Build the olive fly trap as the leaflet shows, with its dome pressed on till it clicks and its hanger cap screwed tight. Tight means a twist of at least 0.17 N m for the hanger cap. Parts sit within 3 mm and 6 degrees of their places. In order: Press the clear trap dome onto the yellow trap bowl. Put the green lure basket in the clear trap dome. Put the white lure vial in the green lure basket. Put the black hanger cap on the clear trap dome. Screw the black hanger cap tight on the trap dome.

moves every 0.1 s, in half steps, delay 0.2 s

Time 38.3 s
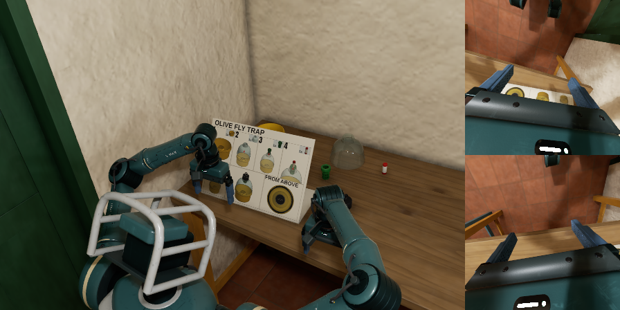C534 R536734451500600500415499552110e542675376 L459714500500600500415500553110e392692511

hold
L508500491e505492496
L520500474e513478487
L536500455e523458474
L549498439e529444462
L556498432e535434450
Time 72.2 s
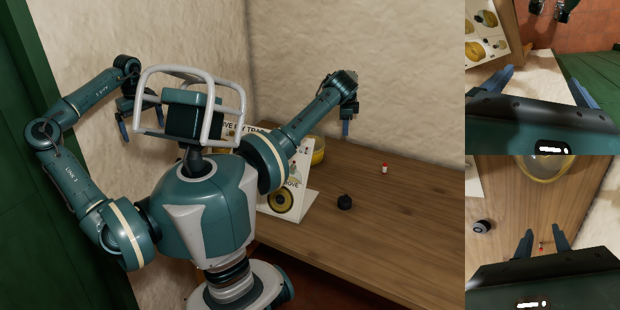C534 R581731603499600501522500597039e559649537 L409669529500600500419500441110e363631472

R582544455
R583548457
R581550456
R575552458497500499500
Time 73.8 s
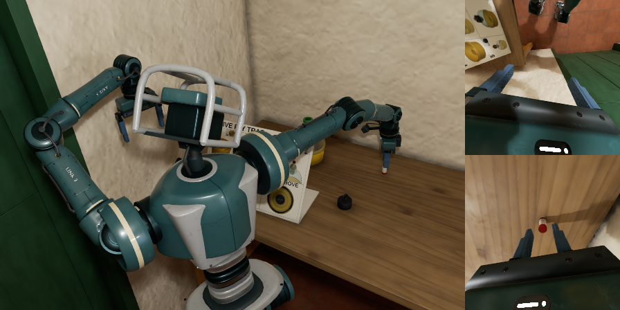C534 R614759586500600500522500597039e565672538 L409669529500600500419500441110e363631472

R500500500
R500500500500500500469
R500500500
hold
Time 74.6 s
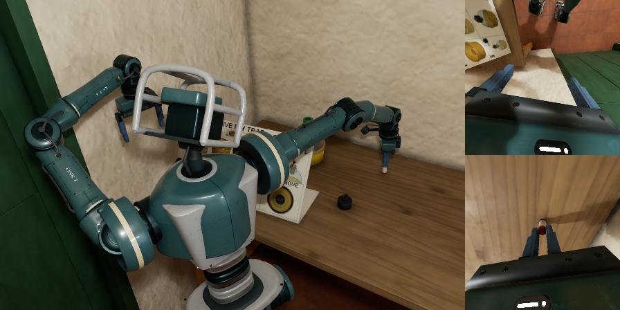C534 R614760586500600500522500597016e565673539 L409669529500600500419500441110e363631472

hold
R491472504
R479442512
R461422521
R440420532
R428422540
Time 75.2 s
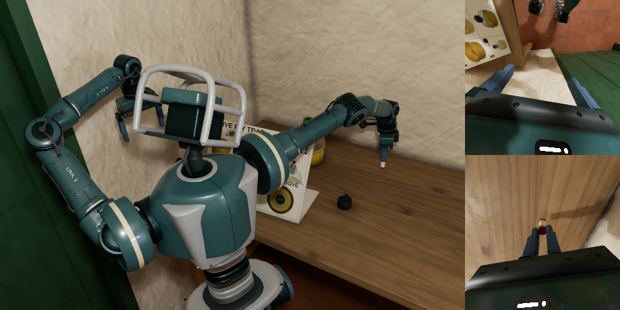C534 R611752587500600500522500597016e566668537 L409669529500600500419500441110e363631472

R425426542e480442496
R423428543501500502500e476446501
R422430541
R421430543
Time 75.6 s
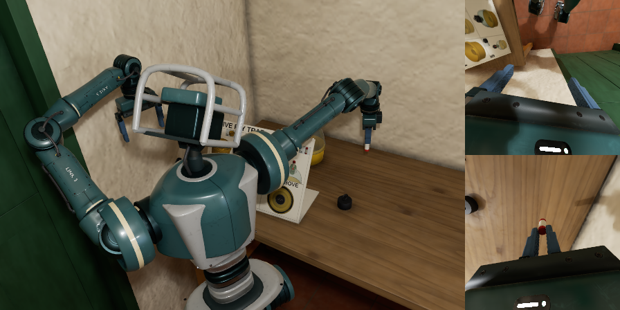C534 R594733597500600500522500597016e562652534 L409669529500600500419500441110e363631472

R421432543
R421436543
R419436544
R417440543
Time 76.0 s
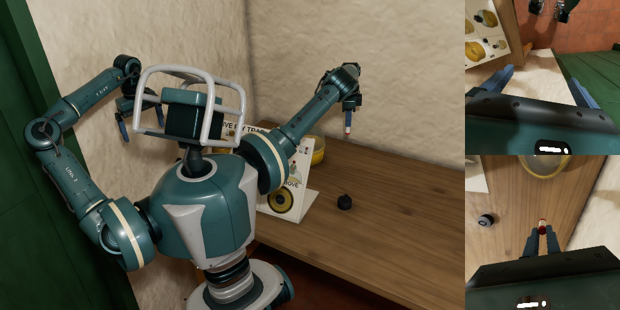C534 R579720605500600500522500597016e558645535 L409669529500600500419500441110e363631472

R413446545
R409460550
R408476552e454490538
R423504543e460496537
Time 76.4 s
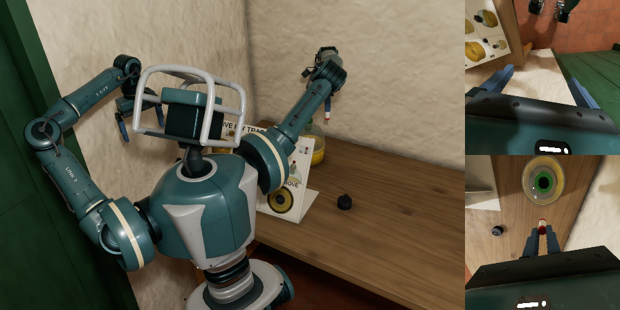C534 R559707615500600499522501597016e549640542 L409669529500600500419500441110e363631472

R445522529
R472520516503500501500
hold
hold
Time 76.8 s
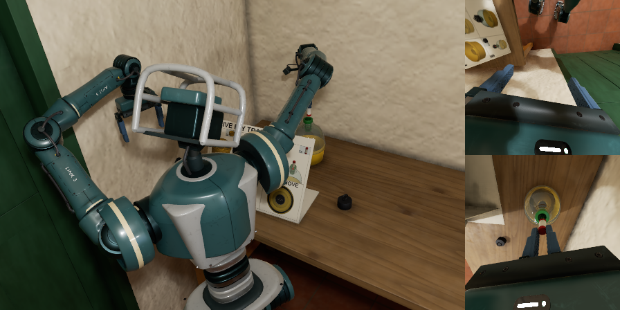C534 R546709622500600499523501597016e543640548 L409669529500600500419500441110e363631472

hold
R501508497
R500518496
R501528497
